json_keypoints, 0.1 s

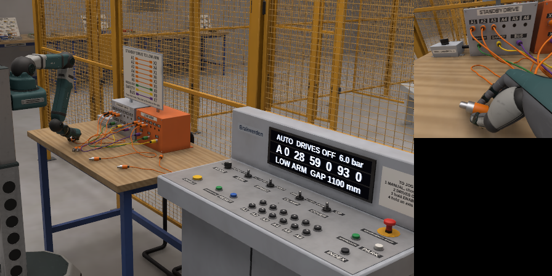R 404 242 866, 16 69 -71, 97 -22 0, 6, tips 15 32 124, 16 61 126, 7 44 64. Base. Camera -905 -2778 1824, 58 76 -28, 80 -60 2
{"arm": {"points": [384.7, 159.8, 951.0, 391.0, 245.3, 866.0, 416.7, 239.4, 866.0], "thumb": [15.1, 31.6, 124.2], "index": [15.6, 61.5, 125.6], "middle": [6.8, 44.4, 63.6]}, "base": [0.0, 0.0, 0.000]}

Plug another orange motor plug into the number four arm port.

{"arm": {"points": [385.7, 162.7, 978.7, 394.4, 247.7, 893.9, 413.9, 243.3, 893.8], "thumb": [17.2, 42.8, 121.3], "index": [16.9, 49.5, 121.7], "middle": [6.8, 44.1, 63.5]}}
